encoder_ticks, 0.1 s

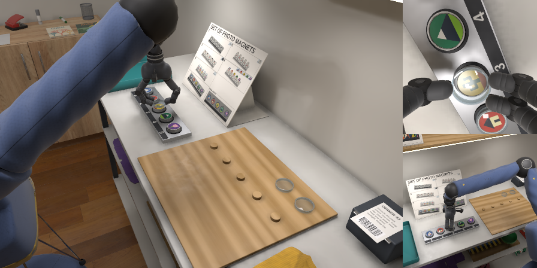R joints 126 2 -108 97 -69 34 34, 672 191 50, 1 0 -100, -88 48 0, 41, tips 0 -32 159, 15 31 160, -15 31 160. Torso joints 372. Base. Camera 338 -868 672, 36 74 -57, 90 -44 0
3485,2072,814,3147,1268,2430,2431,41,0,-32,159,15,31,160,-15,31,160,372,0,0,2048

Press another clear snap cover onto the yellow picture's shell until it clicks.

3482,2073,816,3149,1270,2427,2434,26,0,-27,158,15,26,158,-15,26,158,372,0,0,2048
